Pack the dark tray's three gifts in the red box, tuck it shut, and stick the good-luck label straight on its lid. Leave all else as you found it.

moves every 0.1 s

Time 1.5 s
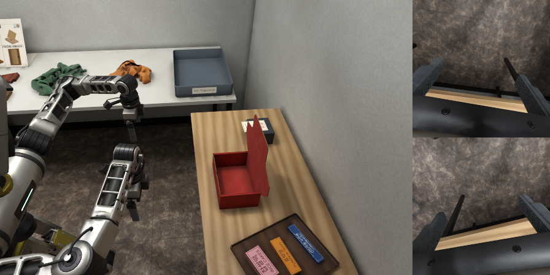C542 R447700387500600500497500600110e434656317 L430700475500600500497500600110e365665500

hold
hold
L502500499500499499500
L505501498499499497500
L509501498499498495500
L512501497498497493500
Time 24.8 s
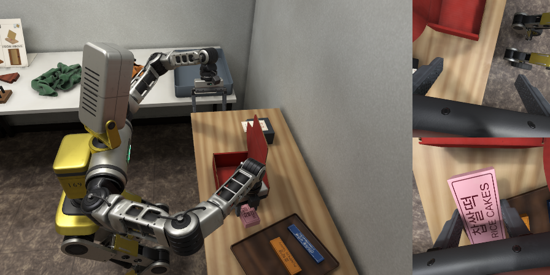C542 R536723398500600500595500532054e488667344 L505685489503594466401500490110e449662546

R492489554500509500500
R493492555501509499500
R494496555501510499500
R494500555500509500500
R495504555500507500500
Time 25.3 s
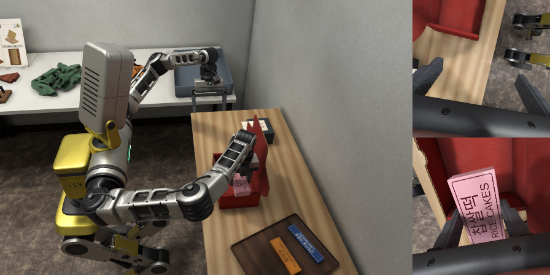C542 R533720427500600500599500515054e494664366 L505685489503594466401500490110e449662546

R496506549500505500500e502502544
R497507539e499502536
R499505525501501499500
R500502510
hold
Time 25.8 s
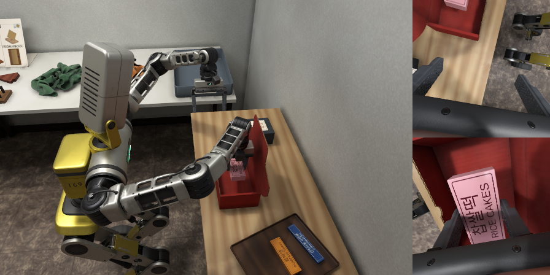C542 R531722444500600500600500510054e494666382 L505685489503594466401500490110e449662546

R500499500
hold
R500508500
R500522499
R500536499
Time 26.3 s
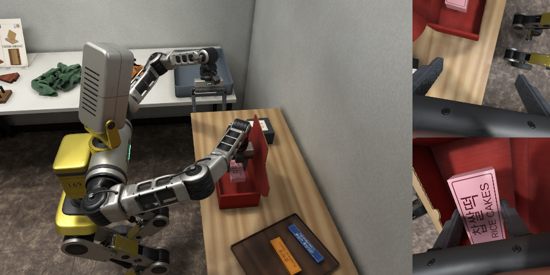C542 R531726444500600500600500510054e495668382 L505685489503594466401500490110e449662546

R499543500
R499541500
R499534500
R500523500
R500510500
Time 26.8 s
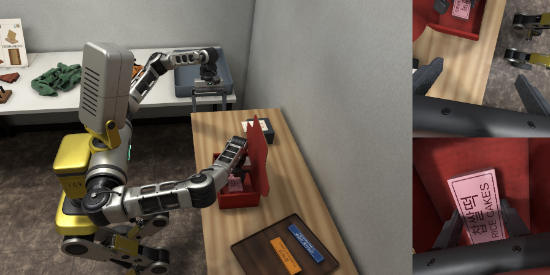C542 R531746444500600500600500510054e497677382 L505685489503594466401500490110e449662546

hold
hold
R500500500500500500513
hold
hold
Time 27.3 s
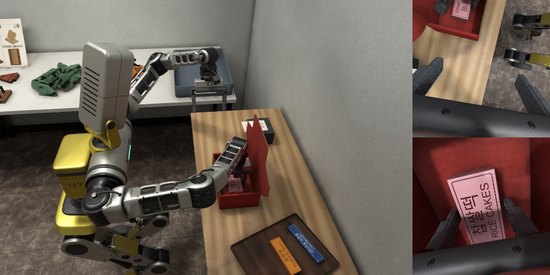C542 R531746444500600500600500510067e497677382 L505685489503594466401500490110e449662546

hold
R500493499
R500481498
R498470490
R495467476
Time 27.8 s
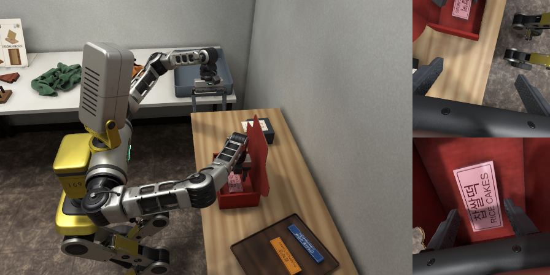C542 R531737441500600500599500510067e497674380 L505685489503594466401500490110e449662546

R496467464
R499470458
R504474454
R508476453
R511478452498498501500e490489469
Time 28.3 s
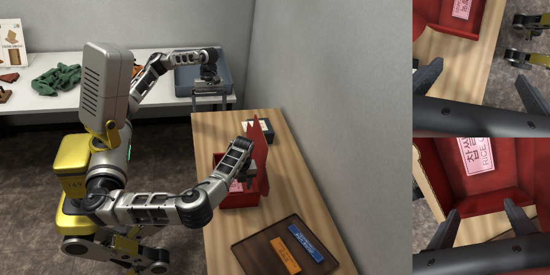C542 R532722418501600500599499510067e493665359 L505685489503594466401500490110e449662546

R513480452497496500500e490490473
R516483452496494499496e490493476
R519486451495493499500
R522489452495493499497
R524492452495493499500
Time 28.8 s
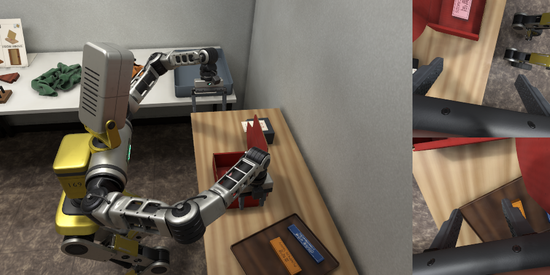C542 R541715392502600493598499522061e488662347 L505685489503594466401500490110e449662546

R527497453495493499497
R530504455495493498500
R532513460495493498500
R533522466495493498500
R533530475495494499500
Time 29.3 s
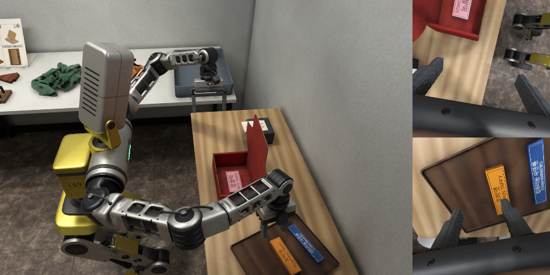C542 R557720370506599485594500534058e489667346 L505685489503594466401500490110e449662546

R532538485496494499500
R527538493497495498497
R520532498497497498500
R512521501498498499500
R505510502
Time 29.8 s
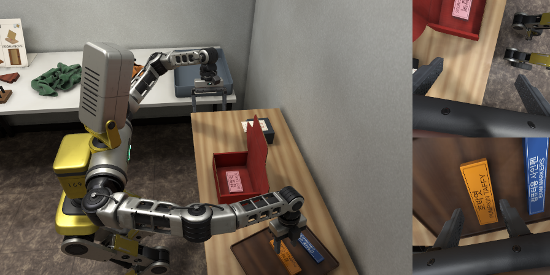C542 R568735367508598481592501540055e495677356 L505685489503594466401500490110e449662546

hold
hold
hold
hold
R501512498
R502523497
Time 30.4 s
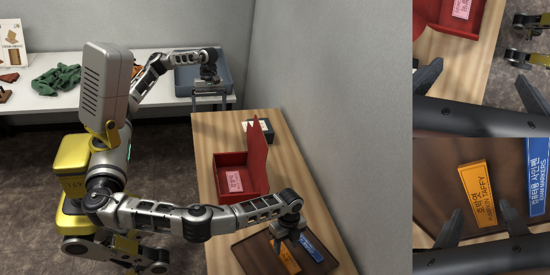C542 R568739367508598481592500540055e495679356 L505685489503594466401500490110e449662546

R502527496
R502522497
R501513498
R501505499
hold
R500500500
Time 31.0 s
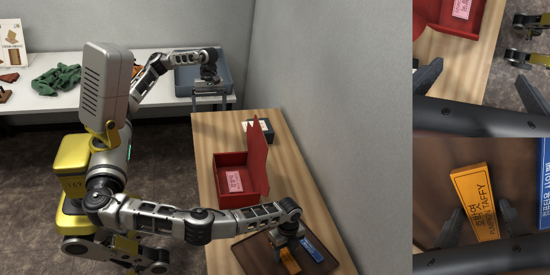C542 R569747366508598481592500540055e496684357 L505685489503594466401500490110e449662546

R500500500500500500460
R500500500500500500460
R500500500500500500460
R500500500500500500490
R499498500500500500490
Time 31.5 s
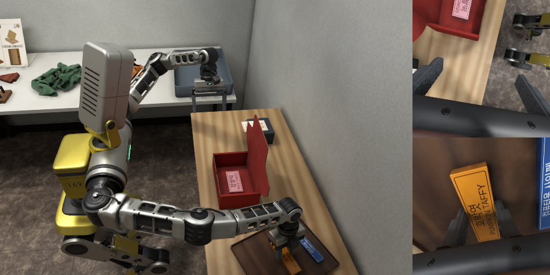C542 R569747366508598481592500540039e496684357 L505685489503594466401500490110e449662546

R495488499500500500490
R489476498
R476470499e487473469
R463472503500501500500
R457474512500503500500
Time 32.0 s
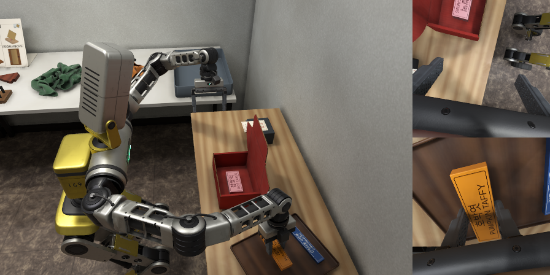C542 R557735366509598481592499539039e490674345 L505685489503594466401500490110e449662546

R459476523501505501500
R463479534501506501500
R468482541500507501500
R473485546500507501500
R478487550500506501500
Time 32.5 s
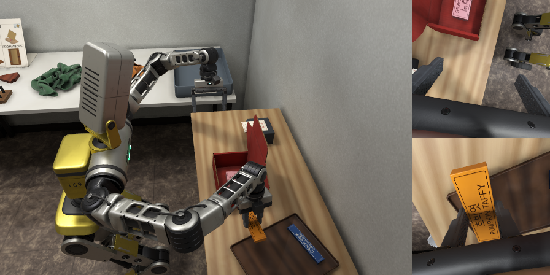C542 R540725387506598480596500529039e487666343 L505685489503594466401500490110e449662546

R481491552500506500500e509489531
R484493553500506500500
R487494553500506500500
R489497554500506500500
R491499554501506500500
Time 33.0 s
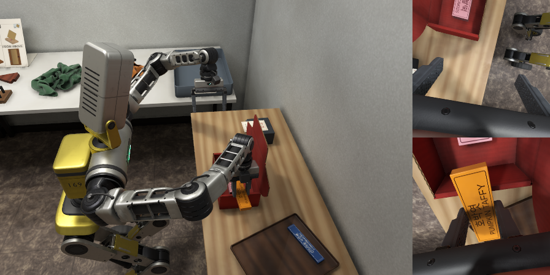C542 R533722415504598479598500518039e493662363 L505685489503594466401500490110e449662546

R493500554501506500500
R496502555500505500500
R497503554500504500500
R498503545
R500503533501501499500
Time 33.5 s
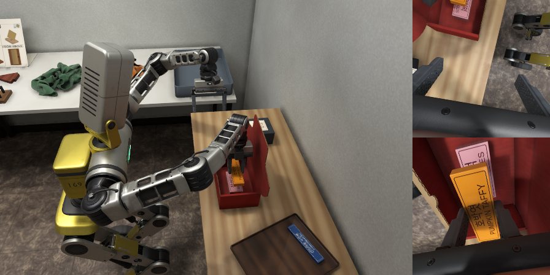C542 R531723441501598479599501510039e494666389 L505685489503594466401500490110e449662546

R501502518
hold
R500500500500500500500
hold
R500501500
R500509500
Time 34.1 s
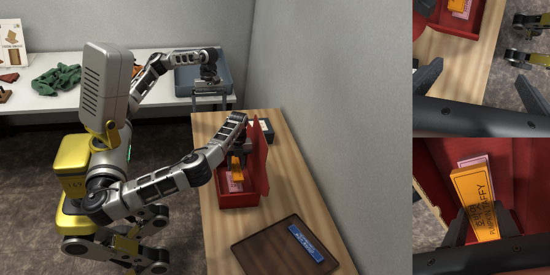C542 R531724444502598480600500510039e493668394 L505685489503594466401500490110e449662546

R500520500
R501529500
R501533499
R500529500
R500521500
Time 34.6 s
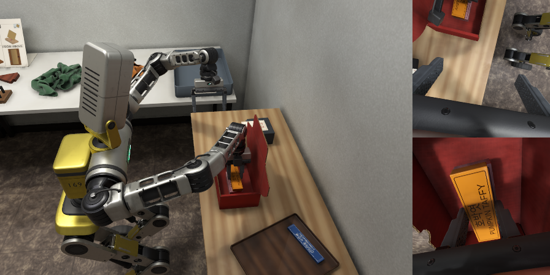C542 R531738444502598479600500510039e494674394 L505685489503594466401500490110e449662546

R500511500
R500504500
hold
hold
R499500500
R497500499 B502500501
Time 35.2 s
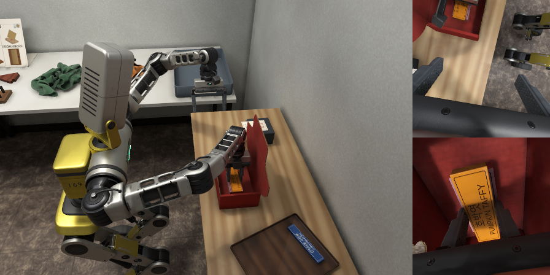C542 R531741444502598479599500510039e495676394 L505685489503594466401500490110e449662546

R494500498 L499500501 B506500502
R492500498e500492495 B509500503
R490500497e501492495 L500500502 B511500504
R488500496500501500500 L499500502500499500500 B512500505
R487500496 B514500506
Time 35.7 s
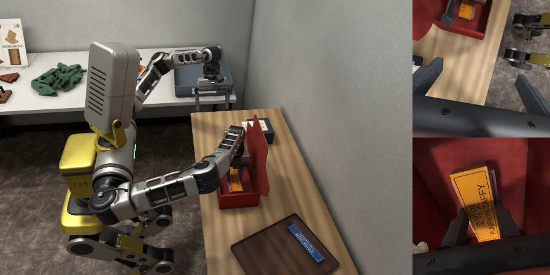C542 R531741445502598480599500511039e500673392 L509685492504594466401500487110e451662547

R486500495500501500500 L499500501 B515500506
R486500494 B515500506
R487500494500501500500 B514500505
R488500494 B513500505
R490500495500501500500 B511500504
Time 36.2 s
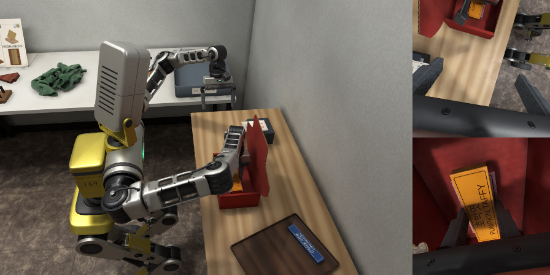C542 R531741445503598480599500511039e509671389 L515685495505594466401500485110e456662549

R492500495500501500500 L501500499 B509500503
R495500496500501500500 B506500502
R498500497 L501500499
R500500498500501500500 L501500499500501500500
R500500498 L501500498
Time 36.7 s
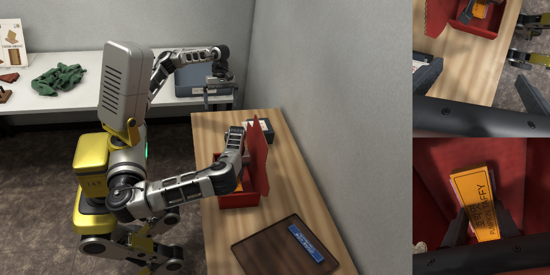C542 R531741445502598480599500510039e512670388 L517685495505594466401500486110e459662549

R500500498 L501500498
hold
hold
R500500500500500500513
hold
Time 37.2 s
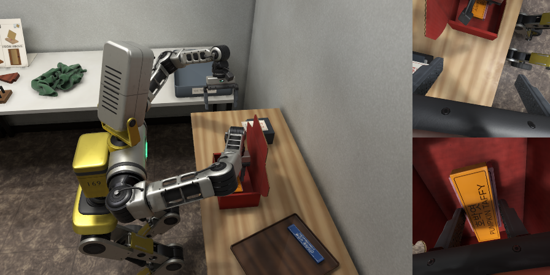C542 R531741444502598480600500510052e512670388 L517685495505594466401500486110e459662549

hold
R500493498
R500481496
R500474485
R500474468
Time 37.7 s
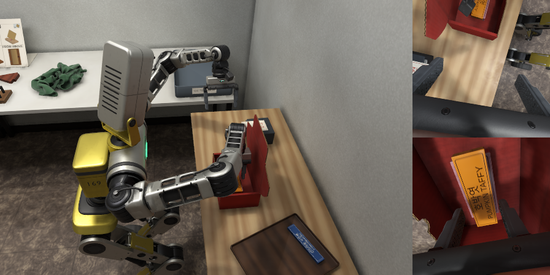C542 R531733440502598480599500510052e512666384 L517685495505594466401500486110e459662549

R501476456
R502476454500499500500
R504477454
R506478454500497501500
R509478454499496501500
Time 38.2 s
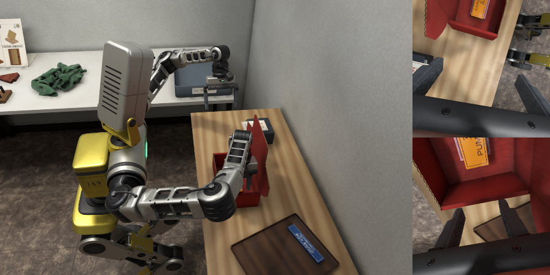C542 R533720415503598480599500513052e508660360 L517685495505594466401500486110e459662549

R512479454499495500500e486493464
R516480455499494500500e485494467
R520482456500494501497
R526484460500493500500
R533487463499493500500
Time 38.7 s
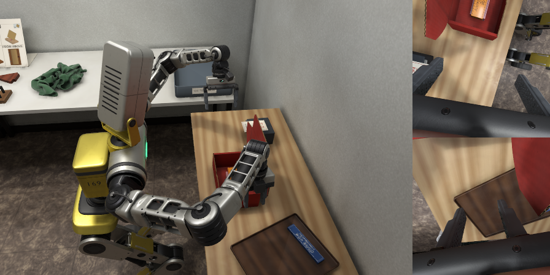C542 R544711392505598481597500525049e501658344 L517685495505594466401500486110e459662549

R539493469499493500500
R544501475500493500497
R547509485500493499500
R548517494499493499500
R545525501499493499500
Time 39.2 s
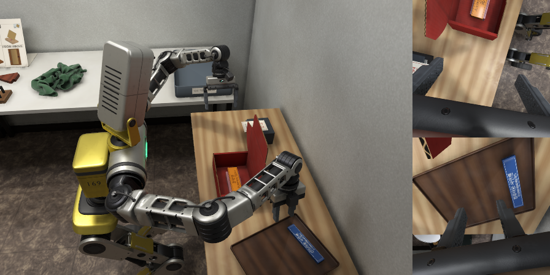C542 R565713382507598481594500535046e505663348 L517685495505594467401500486110e459662549

R542531506500493499500
R536536509500493499500
R530541510500493499500
R522539509500494499500
R514532507500496499500
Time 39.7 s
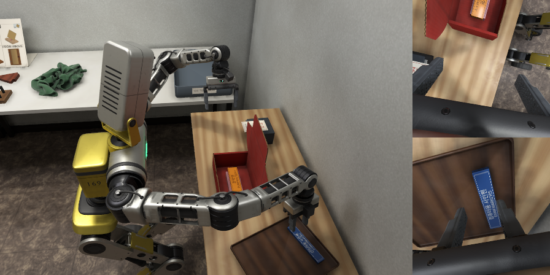C542 R582731385509598482589500546046e513675363 L517685495505594467401500486110e459662549

R508520505
R503509503500499499500
hold
hold
R501502500
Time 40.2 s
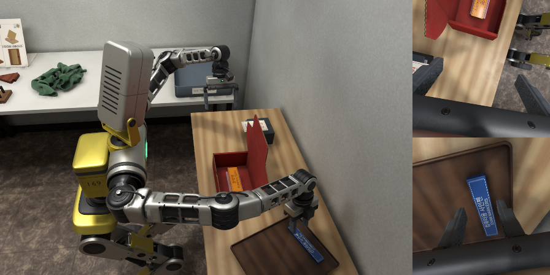C542 R584737386510598482588500548046e513678366 L517685495505594466401500486110e459662549

R502511498500499500500
R503520497
R503524496
R503520496500499500500
R501512498
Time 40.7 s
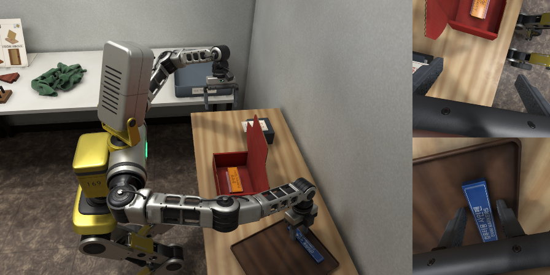C542 R585746385510598482587500549046e514683366 L517685495505594466401500486110e459662549

hold
hold
R500500500500500500460
R500500500500500500460
R500500500500500500468
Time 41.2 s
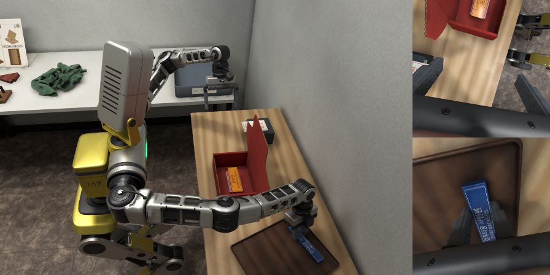C542 R585747385510598482587500550029e514683366 L517685495505594466401500486110e459662549

hold
R500498499
R498488497
R495476493
R488468484500501500500e493477474
R481465476e488473464
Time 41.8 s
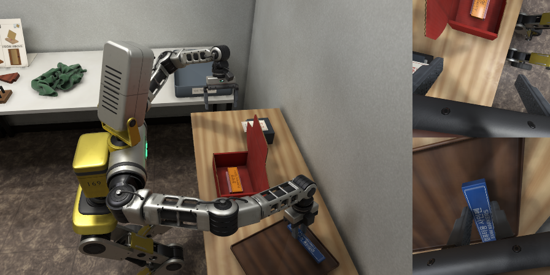C542 R582736380511598482587500549029e512678360 L517685495505594466401500486110e459662549

R474463474500502501500
R470463478500504501500
R465464488500506501500
R462466497500507501500
R460469508500507500500
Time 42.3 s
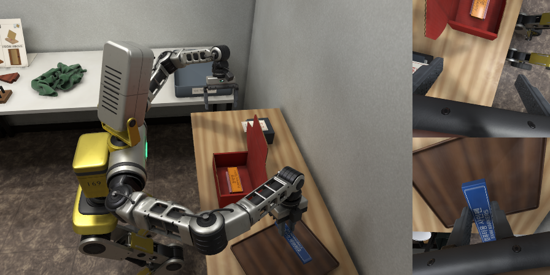C542 R564717373509598481591500541029e502666342 L517685495505594466401500486110e459662549

R459474518500507500500
R461480528500507501500
R464485535500507501500
R467490540500506501500e503486515
R470495544500506501500e506486521
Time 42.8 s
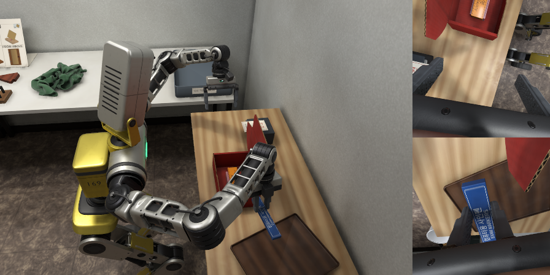C542 R545709390507598480595500530029e499659342 L517685495505594466401500486110e459662549

R474499546500507500500
R477502547500507500500
R480505548500506500500
R482508549500506501500
R485510550501506500500
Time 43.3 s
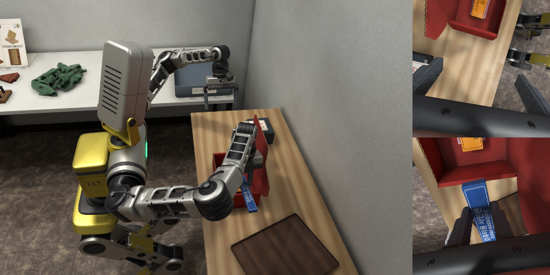C542 R534711416503598479598500518029e505655358 L517685495505594467401500486110e459662549

R488512550501506500500e508500543
R491514550500505500500
R493516549500504500500
R495517549501503500500
R497518547
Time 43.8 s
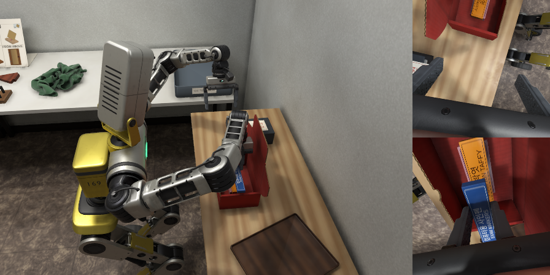C542 R531719442501598479599501510029e509658383 L517685495505594467401500486110e459662549

R498516539
R499512528500500499500
R500506514
hold
R501500500
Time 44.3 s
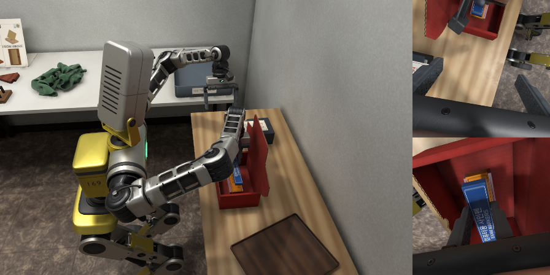C542 R530723452502598479599500510029e509662395 L517685495505594466401500486110e459662549

hold
hold
hold
R502500501 B498500499
R504500502 L501500499 B496500497
R507500503 L501500498500501500500 B493500494
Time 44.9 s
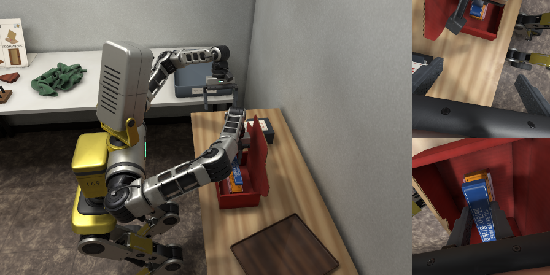C542 R531723452502598479600500510029e508663395 L517685494504594466401500486110e459662549

R510499504500499500500 L502500497 B490500492
R511500505 L502500496500501500500 B488500491
R512499507500498499500 B486500490
R513500508 L501500498 B485500489
R513500509500498500500 L501500498 B485500488
